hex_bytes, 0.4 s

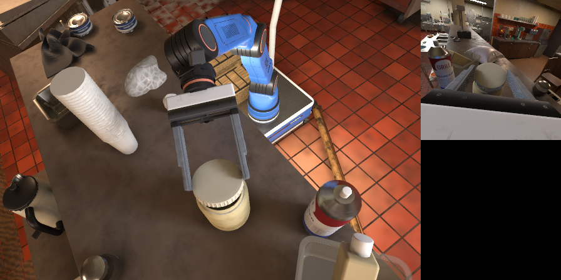R -62 440 169, 14 25 -96, -99 0 -15, 93. Camera 1791, -14 86 49, 99 16 0

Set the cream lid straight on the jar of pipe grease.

7B98068468008008005A4
